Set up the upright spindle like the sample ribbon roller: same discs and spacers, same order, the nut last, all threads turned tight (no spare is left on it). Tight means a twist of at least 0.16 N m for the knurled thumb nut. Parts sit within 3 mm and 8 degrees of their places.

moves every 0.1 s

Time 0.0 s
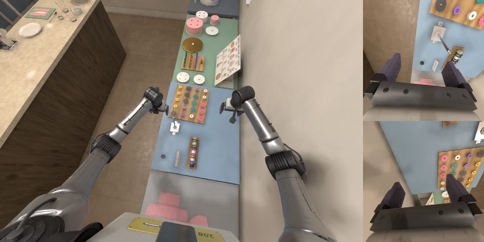C569 R571672329500600500401500517094e596627251 L464685338500600500599500483094e416638273

hold
B501500502
B505500508
B509500516
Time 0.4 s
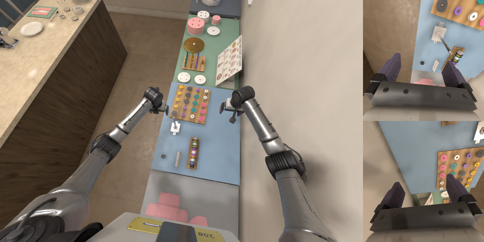C569 R570672330500600500401500516094e596627251 L463685339500600500599500484094e416638273

B514500524
B519499531
B524498538
B529498545
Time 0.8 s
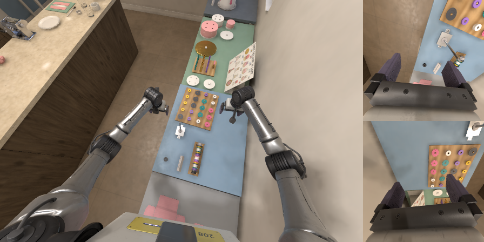C569 R569672333500600500401500514094e597627252 L462685338500600500599500486094e417638271

B534497552
B538494558
B542491563
B545489567
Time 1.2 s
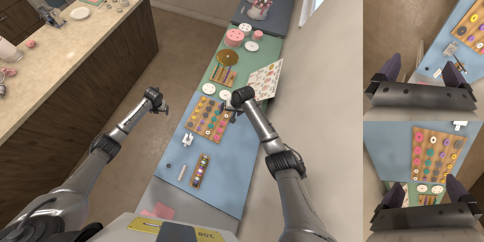C569 R570672340500600500401500512094e599626259 L463684344500600500599500488094e418638275

B548486572
B551482575
B552478578
B552475580
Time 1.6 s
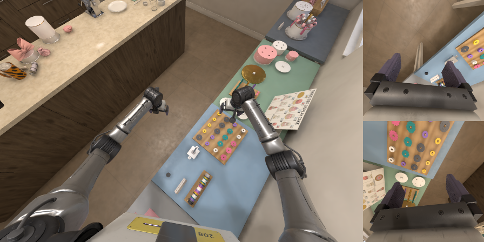C569 R570670335500600500401500512094e598625253 L463683339500600500599500488094e418636270

B552471582
B551467582
B548464582
B545462581
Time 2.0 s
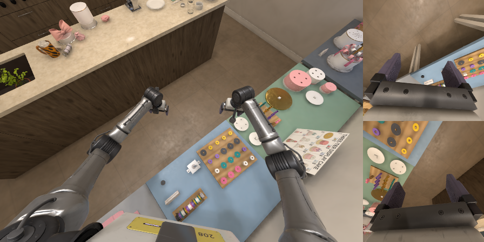C569 R571672334500600500401500512094e598627252 L463685338500600500599500488094e417638270

B541460579
B536459577
B532460574
B528462570
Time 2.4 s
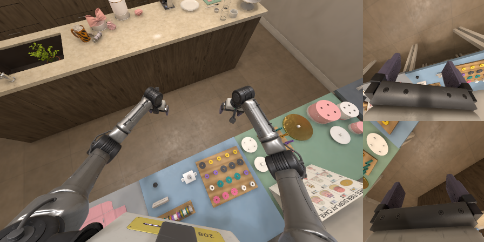C568 R575671339500600500401500512094e603626258 L468684343500600500599500488094e422638275

B524464565
B519466560
B515468554
B512472548
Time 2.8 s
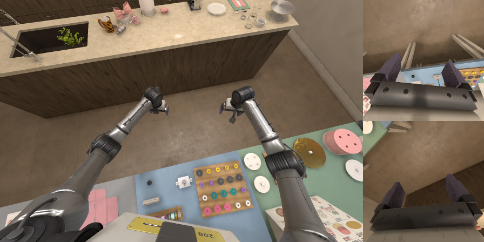C569 R575672336500600500401500512094e603627257 L468685340500600500599500488094e422639272

B510477542
B507481534
B504485527
B503489520
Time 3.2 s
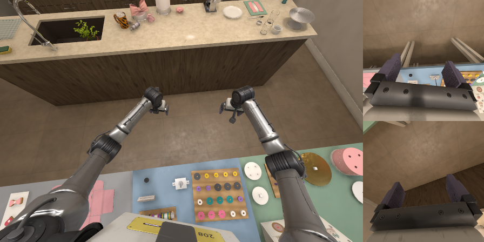C569 R571671330500600500401500515094e597626252 L464684337500600500599500485094e417637271

B502493512
hold
hold
hold
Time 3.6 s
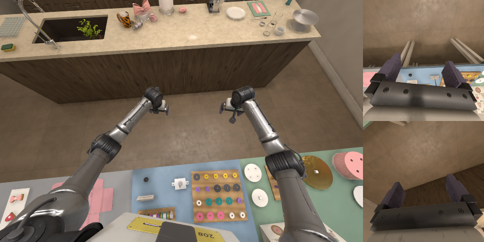C569 R571671330500600500401500516094e597626252 L464684338500600500599500484094e417637271

hold
hold
R500503500 L500503500
R500510500e500509500 L500510500e500509500
R500518500e500518500 L500518500e500518500
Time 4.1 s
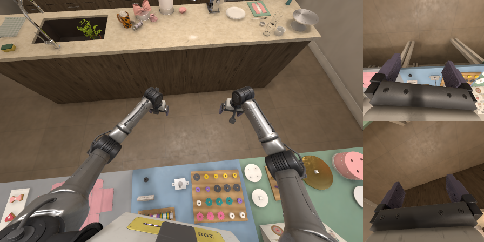C569 R571673330500600500401500516094e597627252 L464686338500600500599500484094e417639271

R500521499e500522500 L500521499e500522500
R500517500e501519500 L500517500e499520500
R500510501e501512500 L500510500e499513500
hold
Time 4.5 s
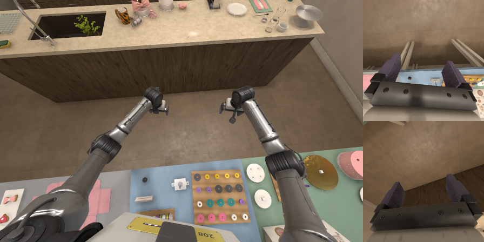C569 R572675331500600500401500515094e598630254 L465688338500600500599500485094e418642272

L500500501
R500500500
hold
hold
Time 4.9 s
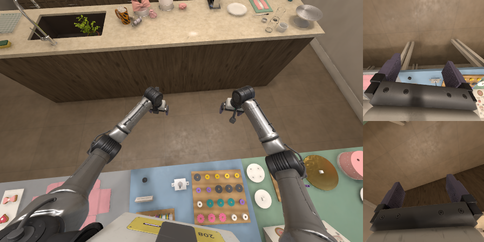C569 R572675331500600500401500515094e598630254 L465688338500600500599500485094e418641272

R496504492498502500468
R492509482495504501500
R487516470492506502500
R483520462489507503500
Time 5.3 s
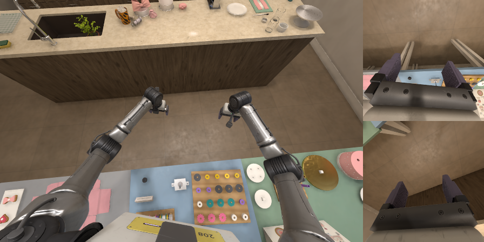C569 R568680322498600491402500522074e598633250 L465688338500600500599500485094e418641272

R480523457487509503500
R479523455487509503500
R478523454487509504500
R478524454487510505500
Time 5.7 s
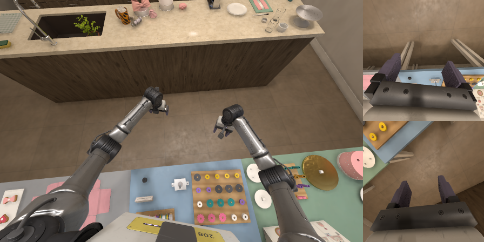C569 R558690302490596473406500535062e595642241 L465688338500600500599500485094e418641272

R478524454487510506500
R478523454488509506500e495515473
R478523455488509506500e502509477
R479523455488509506500e501509476
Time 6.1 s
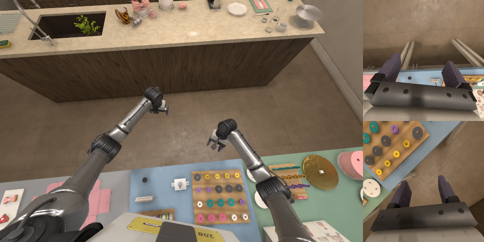C569 R549701282477588458412500548062e594648229 L465688339500600500599500485094e418641272

R479523455488510507500e496512472
R477522455488510508500
R477522456489509508500
R477522456489509508500
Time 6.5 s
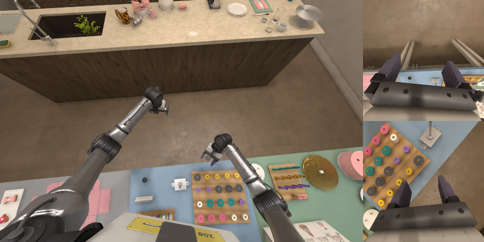C569 R540709264462577449419500559062e591653216 L465688338500600500599500485094e418641272

R477523455489509508500
R478523456490510509500
R479523459491509509500
R481523462492508508500
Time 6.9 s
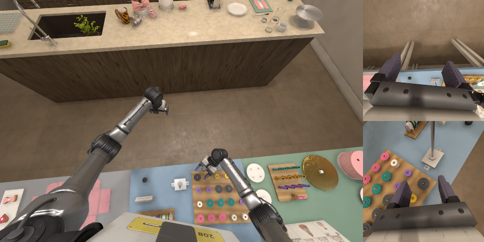C569 R530719245445563444429500570062e585657202 L465688338500600500599500485094e418641272

R486525472494506506500
R491527482496504504500
R496524492
R499519498
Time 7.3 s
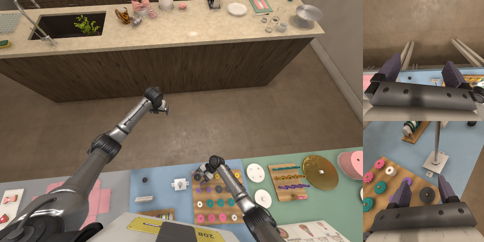C569 R526730236438555444433500575062e580659199 L465688338500600500599500485094e418641272

R500512500
hold
R500500500
hold
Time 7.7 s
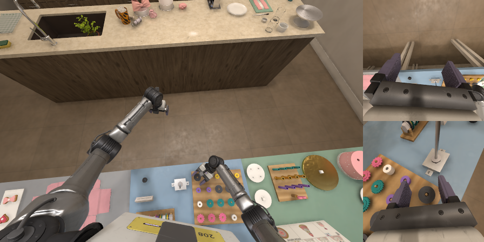C569 R526733236438555444433500575062e578660200 L465688338500600500599500485094e418641272

hold
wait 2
R501507501
R501515501500501501500
R500516501
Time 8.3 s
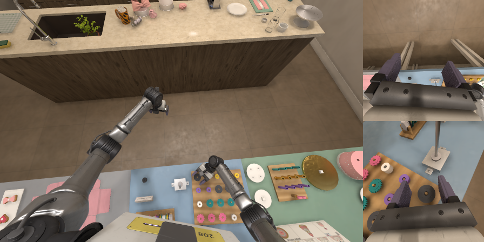C569 R526736236437555445434500575062e577660202 L465688338500600500599500485094e418641272

R501513500500500500500
R501513501
R500514501
R500511500
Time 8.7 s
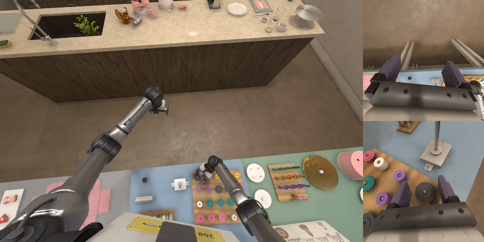C569 R526742236437555445434500575062e573660206 L465688338500600500599500485094e418641272

R500507500
hold
hold
R500500500500500500482
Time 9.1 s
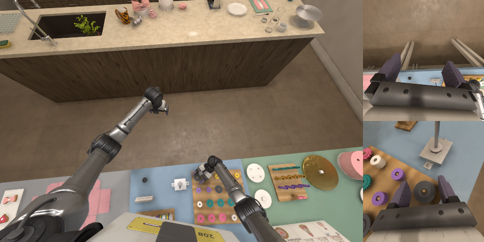C569 R526744236437555445434500575062e572661208 L465688338500600500599500485094e418641272

hold
hold
hold
hold
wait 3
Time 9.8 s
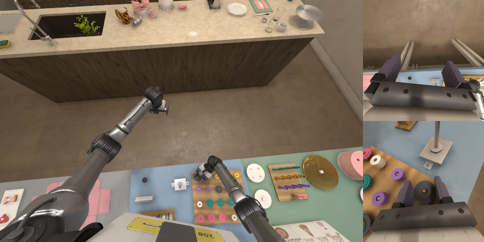C569 R526744236437555445434500575048e572660208 L465688338500600500599500485094e418641272

R500491500
R500481500
R498469499
R493459499500500500500
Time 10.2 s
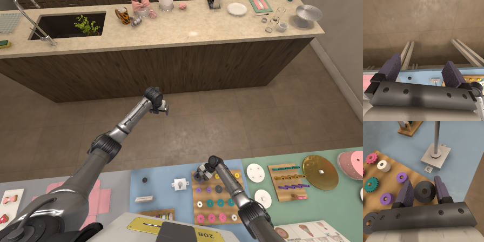C569 R526736236437555445434500575048e576660202 L465688338500600500599500485094e418641272

R490453498
R487450498
R486448498
R485447498
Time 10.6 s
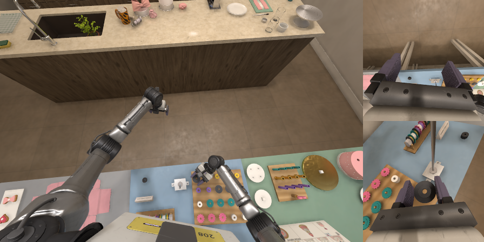C569 R520715236438556445434500575048e582658193 L465688338500600500599500485094e418641272

R486448498
R485450498
R481456497
R476465497
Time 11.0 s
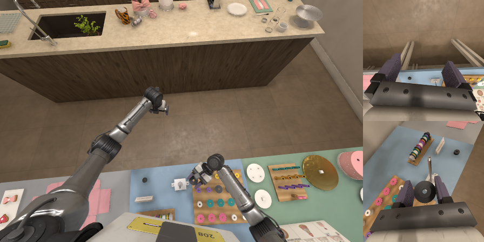C569 R515696235438556445434500575048e584658190 L465688338500600500599500485094e418641272

R475480497
R478493498
R487499499
hold
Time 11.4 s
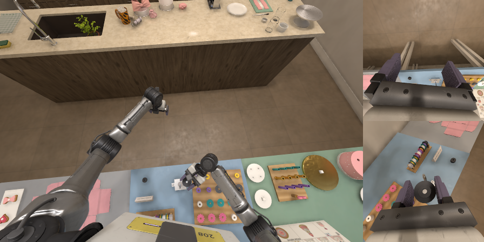C569 R505688234437555445434500575048e579659191 L465688338500600500599500485094e418641272

hold
hold
hold
hold
hold
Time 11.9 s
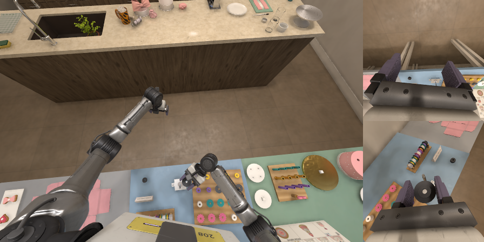C569 R505688234437555445434500575048e578659191 L465688338500600500599500485094e418641272

R497501496502500498500
R492501492504500496500
R488501489505500494500
R487501488506500493500
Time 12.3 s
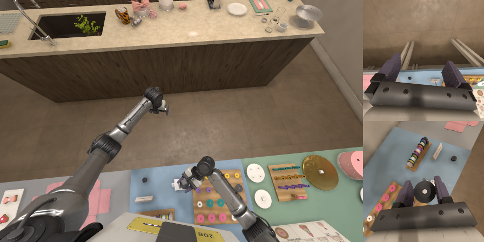C569 R501689230442563448434500575048e578659189 L465688338500600500599500485094e418641272

R486501487507500493500
R486502487507500493500
R489505490505500494500
R493508494503500496500
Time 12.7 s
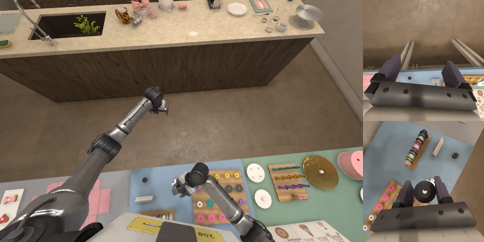C569 R496690226448572454434500575048e575660186 L465688338500600500599500485094e418641272

R497506497
hold
R500500500
hold
R500501500
R500506500
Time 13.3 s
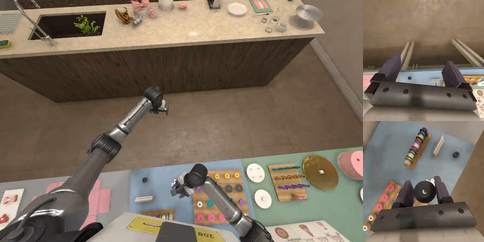C569 R495692225449573455434500575048e574660185 L465688338500600500599500485094e418641272

R500510499
R498510498
R497508497
R497506498
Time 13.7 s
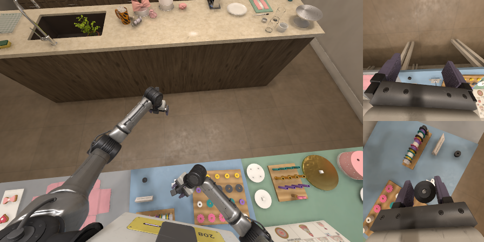C569 R495695224449573455434500575048e574660185 L465688338500600500599500485094e418641272

R499506499
R502505501495500505500
R503505503490500511500
R504508504490500512500
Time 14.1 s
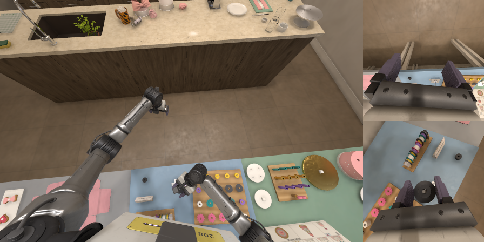C569 R495698224443565449434500575048e574660185 L465688338500600500599500485094e418641272

R503512503492500510500
R501523501495500505500
R500534501
R500542500
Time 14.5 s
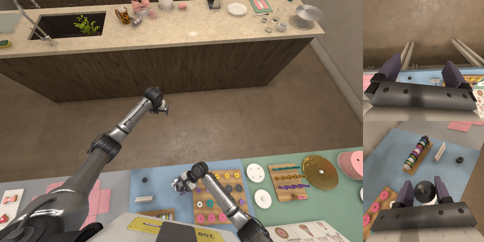C569 R496706225438555444433500575048e572661188 L465688338500600500599500485094e418641272

R501547500
R500549500
R500548500
R500545500
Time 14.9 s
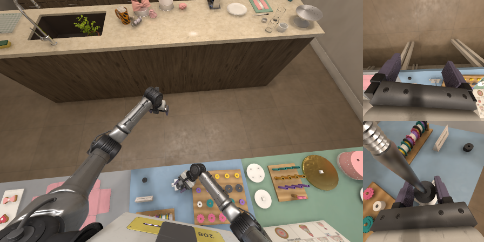C569 R496729225438555444433500575048e565662194 L465688338500600500599500485094e418641272

R501541500
R501531501
R500519500500500500510
R500509500500500500508
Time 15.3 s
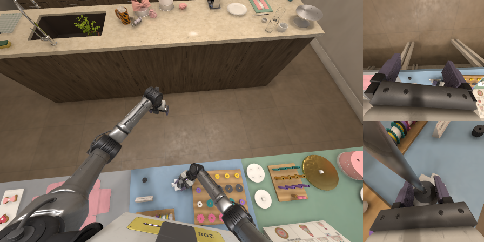C569 R496743225438555444433500575047e558663201 L465688338500600500599500485094e418641272

hold
hold
hold
hold
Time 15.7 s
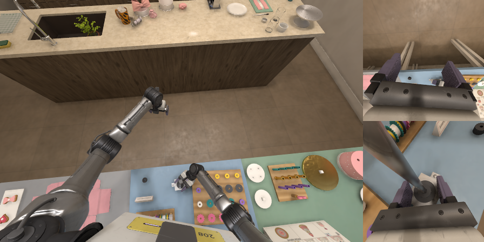C569 R496744225438555444434500575056e558663201 L465688338500600500599500485094e418641272

hold
hold
R505496504
R511490509
R518485516
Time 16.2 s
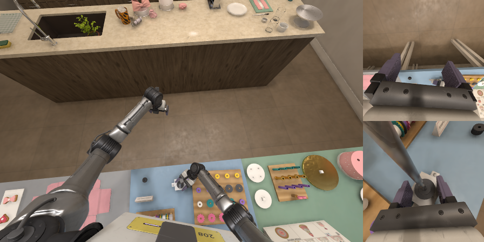C569 R498742227438555445434500575055e560663201 L465688338500600500599500485094e418641272

R524481518500500500490
R532482517
R540486512
R545490508
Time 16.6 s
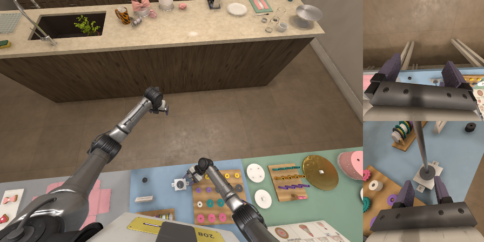C569 R512734234438555445434500575045e571661200 L465688338500600500599500485094e418641272

R547492506
R548493505
R548493504
R545497504
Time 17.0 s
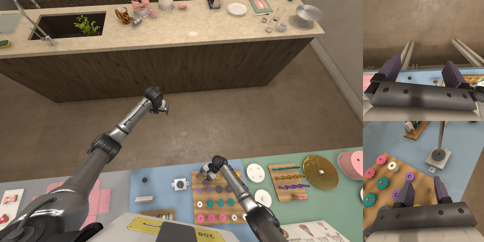C569 R533731236438555445434500575045e584658199 L465688338500600500599500485094e418641272

R538503503
R522510502
R507514501
R500511500
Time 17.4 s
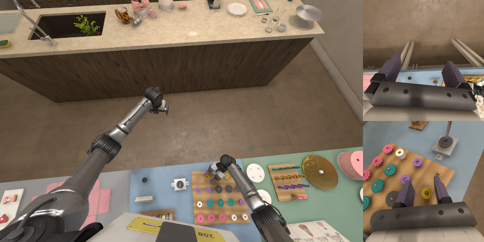C569 R544733237437555445434500575045e587657202 L465688338500600500599500485094e418641272

hold
hold
hold
hold
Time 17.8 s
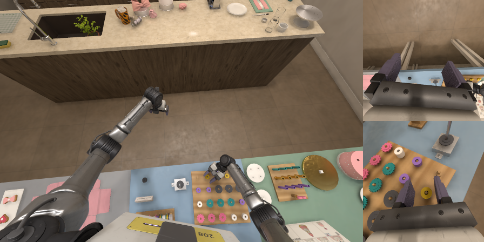C569 R544735237438555444434500575045e586657202 L465688338500600500599500485094e418641272

R500507500
R500514500
R499517501
R499515501
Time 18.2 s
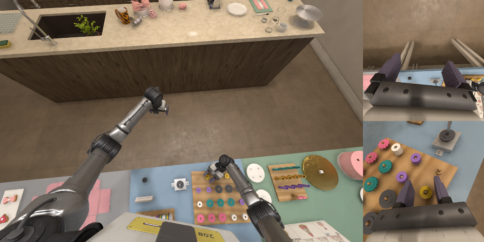C569 R544740237438555444434500575045e583658206 L465688338500600500599500485094e418641272

R500511500
R500506500
R500503500
hold
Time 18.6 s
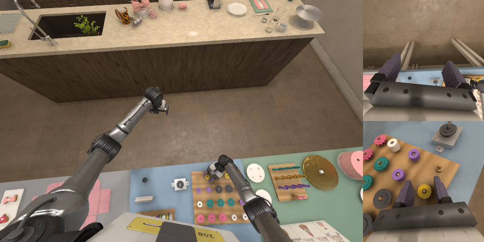C569 R544744237438555445434500575045e581658208 L465688338500600500599500485094e418641272

hold
R500500500500500500481
hold
hold
hold
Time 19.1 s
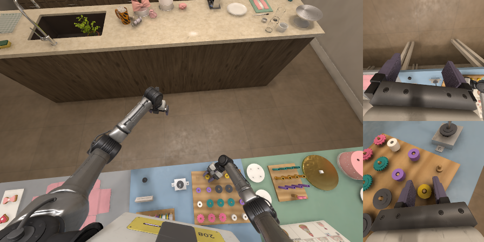C569 R544744237438555445434500575036e581658208 L465688338500600500599500485094e418641272

hold
hold
hold
hold
R500491500
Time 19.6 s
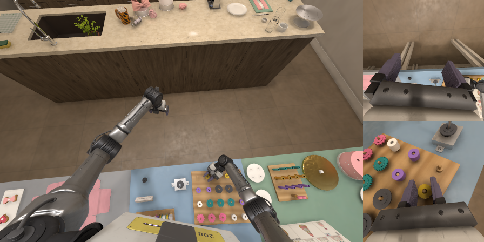C569 R543743237438555445434500575031e581658208 L465688338500600500599500485094e418641272

R499482500
R495473498501500499500
R487465496501500498500e519494475
R479461494502500498500
